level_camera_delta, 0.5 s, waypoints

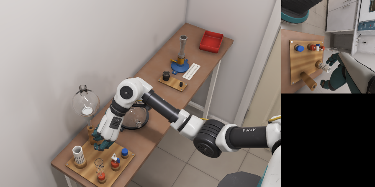R -146 948 664, -61 75 26, -3 30 -95, 56, tips 15 11 125, 24 83 125, 6 83 125, -10 40 66, -21 39 60. Base. Camera 1872, 0 74 68, 100 0 0

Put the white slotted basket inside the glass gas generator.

R452502465471560499501t500500500i500500500m500501500r500500499l500500499 B500500500
